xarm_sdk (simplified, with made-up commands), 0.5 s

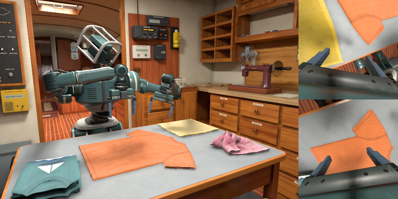R 415 29 937, 0 0 -100, 0 100 0, 110. L 323 282 888, 0 -28 -96, -45 -86 25, 110. Base. Camera 1367 -268 1165, -89 42 -16, 43 90 -2
right.set_servo_cartesian([415.5, 29.1, 937.1, -180.0, 0.0, 180.0])
right.set_gripper_position(850)
left.set_servo_cartesian([322.8, 282.2, 888.2, 165.4, -7.1, -25.6])
left.set_gripper_position(850)
base.move(0.0, 0.0, 0.0)

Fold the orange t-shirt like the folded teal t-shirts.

right.set_servo_cartesian([415.5, 29.0, 936.5, -180.0, 0.0, 180.0])
left.set_servo_cartesian([330.9, 208.0, 886.3, 165.7, -12.7, -47.6])
